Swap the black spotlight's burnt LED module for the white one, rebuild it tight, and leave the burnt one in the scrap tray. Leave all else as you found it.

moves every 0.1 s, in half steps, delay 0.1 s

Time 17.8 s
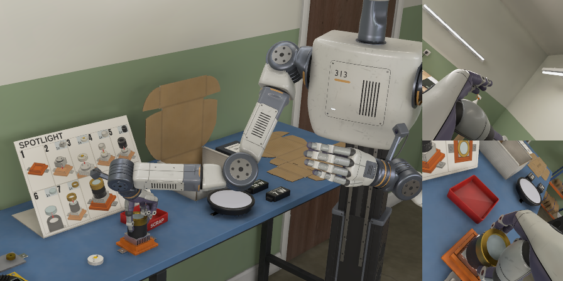C521 R457748713500600500548500588050t516515624i524580625m506579625r490540559l479540554e529695691 L558636587404490525519539590096t515512623i521394624m504394625r487393622l472396602e673692628

R500500500500470500500
R500502502500458500500
R495502503502444500500t499538488r500501499l500501499e544536534
R494502503502428500500t495539489m501481495l500501499e554554566
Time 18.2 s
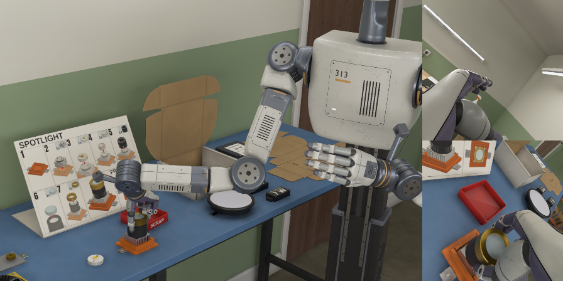C521 R458748713500600499527501596049t522515624i523580625m504577625r490541557l478541552e533697692 L558636587404490525519539590096t515512623i521394624m504394625r487393622l472396602e673692628

R492500503500410500500e558564607
R494502501500396500500t494539488r499501499e564560622
R496502501500390500500
R498500502500386502500e547536654
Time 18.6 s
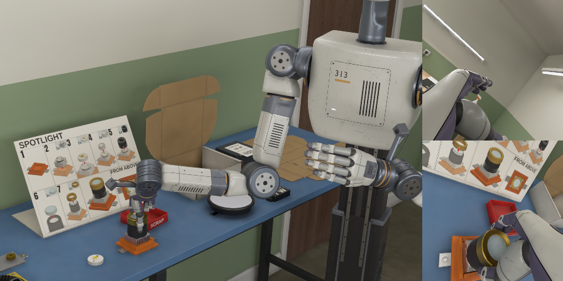C521 R457748714500600500467500594049t513515624i524579625m505579626r490542556l478542551e544708710 L558636587404490525519539590096t515512623i521394624m504394625r487393622l472396602e673692628

R496500501500384502500t504539489i498481497m501480494r500501500e513518712
R498500502500382500500e481488742
R500502502498382498500t506539489i498482497
R500502500498384498500
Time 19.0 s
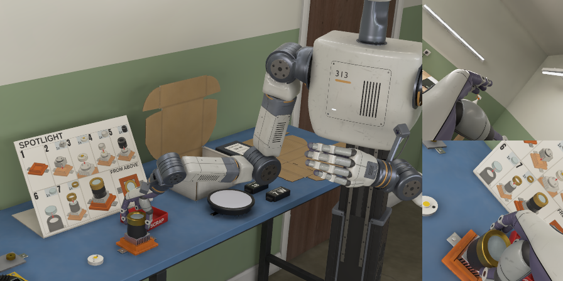C521 R457748714500600501409499542049t512514624i524579625m506579626r490543556l478542551e548712746 L558636587404490525519539590096t515512623i521394624m504394625r487393622l472396602e673692628

R498500498498384500500
R498500498498388500500t506540488
R500500500498398500500
R500500500498408500500
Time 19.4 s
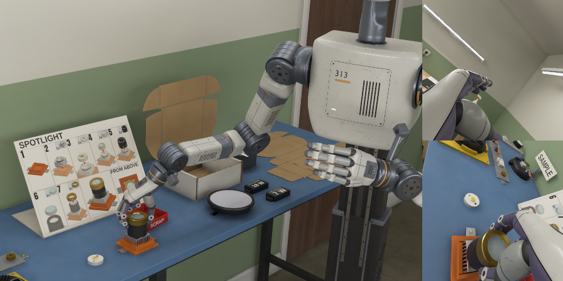C521 R457748714500600501406501466050t513514624i524579625m506579626r490543556l478542551e542700776 L558636587404490525519539590096t515512623i521394624m504394625r487393622l472396602e673692628

R500500498498416500500
R500500498498420500500
R502500498498422498500
R502502498498424498500e414412508
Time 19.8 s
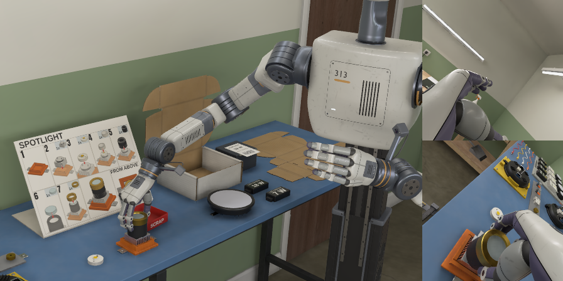C521 R457748714499600501441500419050t514514624i524579625m506578626r490543556l478542551e525680793 L558636587404490525519539590096t515512623i521394624m504394625r487393622l472396602e673692628

R500502498500424498500
R502502498498424498500
R502500498498420498500
R502500498498412500500
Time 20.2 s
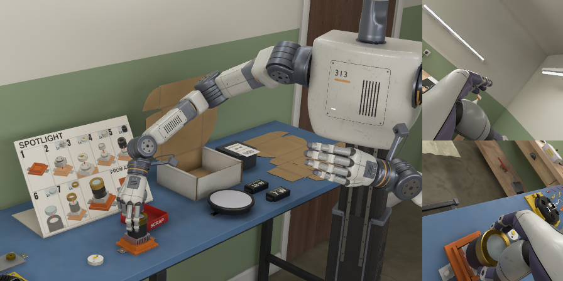C521 R457748714500600501489501401050t515514624i524579625m506578625r490543556l478542551e510667792 L558636587404490525519539590096t515512623i521394624m504394625r487393622l472396602e673692628

R502502498500402500500
R502502498500392500500t505540488
R502502498500388498500
R502502498500386498500
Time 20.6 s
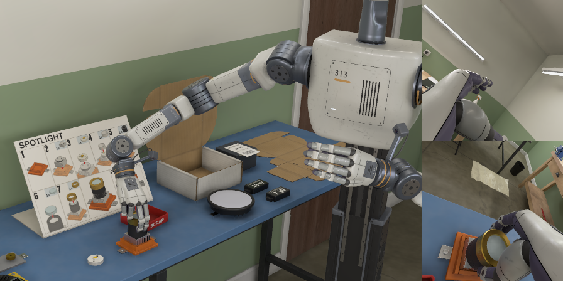C521 R457748714499600500555500416050t515514624i524579625m506578625r490543556l478542551e501669780 L558636587404490525519539590096t515512623i521394624m504394625r487393622l472396602e673692628

R502500498500392500500t502521497i499490499m500490498
R502500500500410500500t499500500i500499500m500500501
R502500500500438500500t499498500i500502500m500502500
R500502500500470500500t499496500i500504500m500504500
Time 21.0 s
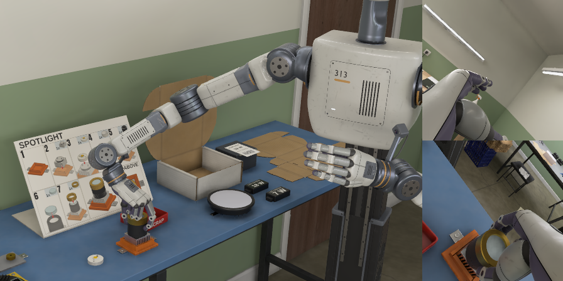C521 R457747713500600500595500469052t516512625i525580626m506579626r490543556l478542551e492671764 L558636587404490525519539590096t515512623i521394624m504394625r487393622l472396602e673692628

R500502502t499490499i500510500m500510499r500499502l500499501
Rt499489499i499511500m500512499r500500504l500500503
Rt500494500i499505500m500506500r500498506l500499504
R500500498500506500500t501500500i499500500r500499503
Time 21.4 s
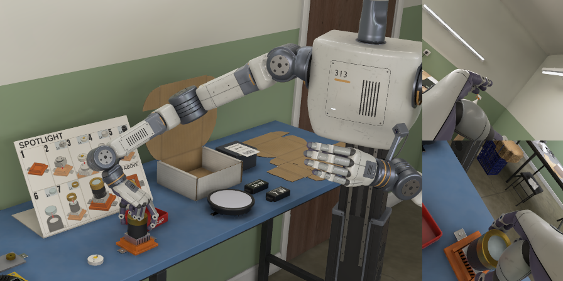C521 R457748714500600500597500477073t515502624i524590626m506590625r490542559l478541553e491671761 L558636587404490525519539590096t515512623i521394624m504394625r487393622l472396602e673692628

R500500498500530500500t500503501m500498500r500497504l501498505
R500500500500562500500t500503500i500498500r500498503l501498503
R499498504500590500500r500499503l501499503
R499498504500606500500r500500502
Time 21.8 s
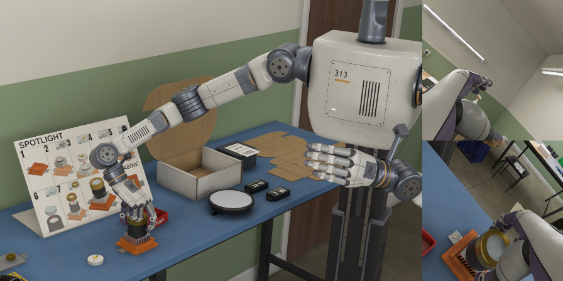C521 R457748713500600500587500450069t515505624i523589626m506589625r490539564l478539558e493671765 L558636586404490525519539590096t515512623i521394624m504394625r487393622l472396602e673692628

R500498502500614500500l500500502e552486592
R500498502500614500500r500501502
R500498500500610500500
R500500500500602502500
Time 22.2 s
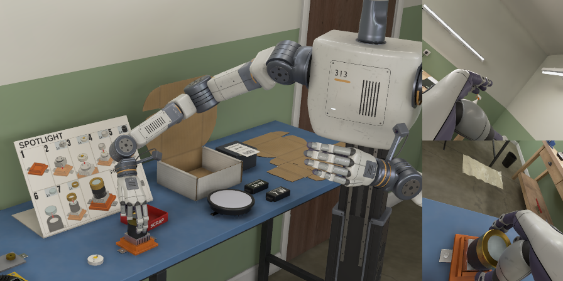C521 R457748714500600501527501404068t515505624i524588626m506589625r490540566l478539560e502668783 L558636587404490525519539590096t515512623i521394624m504394625r487393622l472396602e673692628

R500500500500592502500
R500500500498582502500e531488537
R500500498498576500500e551528523
R502500498498576500500e576568508
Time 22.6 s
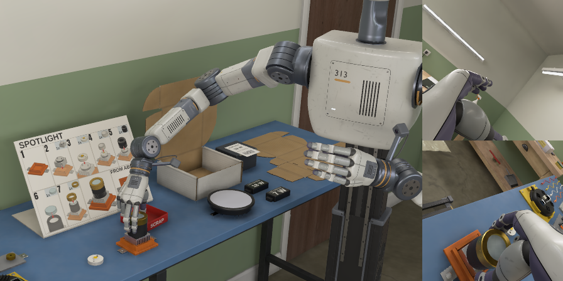C521 R457748714500600501467501406068t515505624i524588626m506589625r490541566l478539560e510665793 L558636587404490525519539590096t515512623i521394624m504394625r487393622l472396602e673692628

R500498498500582500500
R500498500500586502500
R498500500502596502500
R498502500502608500500
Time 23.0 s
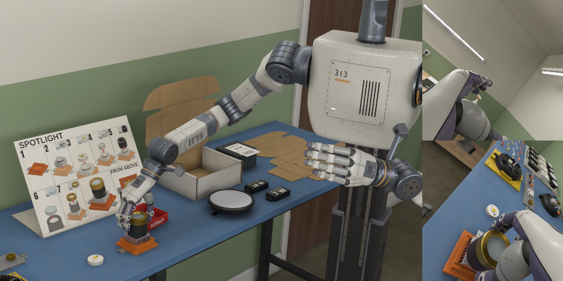C521 R458747714500600500421500438068t515505624i524588626m506589625r490541566l478539560e527682792 L558636587404490525519539590096t515512623i521394624m504394625r487393622l472396602e673692628

R500502500502616500500
R500502498502618500500
R500502498502616500500
R503502496502614498500e498544368
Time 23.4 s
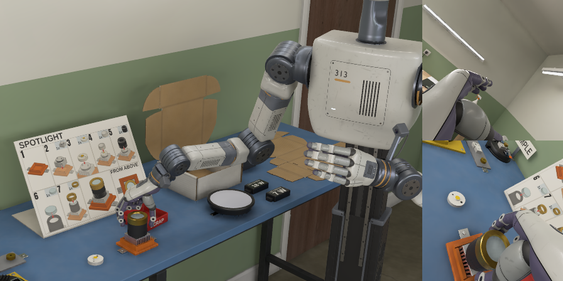C521 R457747714500600499401500513068t515505624i524588626m506589625r490541566l478539560e545704769 L558636587404490525519539590096t515512623i521394624m504394625r487393622l472396602e673692628

R502502498502614498500e472524381
R500500500502616498500
R500502498502616498500e460504367
R501502496502616498500t500504500i500498500m500496500
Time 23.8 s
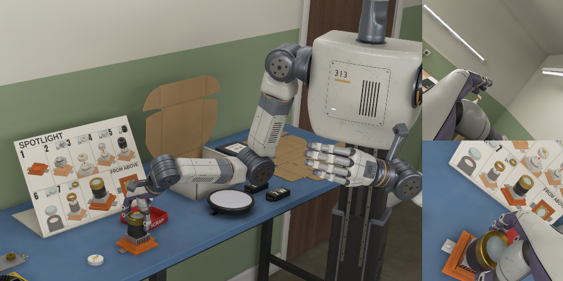C521 R457747714499600499440500580068t515505624i524588626m506589625r490541566l478539560e543711743 L558636587404490525519539590096t515512623i521394624m504394625r487393622l472396602e673692628

R501500496502614498500t500506500i500496500m500495500
R500500498500614498500
R500500498500606498500t500505500i500496500m500495500e448454378
R500500498500590498500t500504500i500496500m500495500e456448383
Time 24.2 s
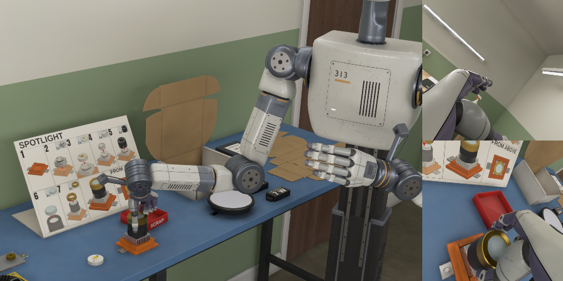C521 R457747714499600500516501599059t515510624i524585626m506584625r490541566l478539560e534708719 L558636587404490525519539590096t515512623i521394624m504394625r487393622l472396602e672693628

R505500497501556496500t500499500i500496500m500495500
R502500498t500498500i500495500m500495500e484480468
Rt500502500i500499500m500499500
R500500500500500500500t501513499i500496499m500496499r500500498l501500498
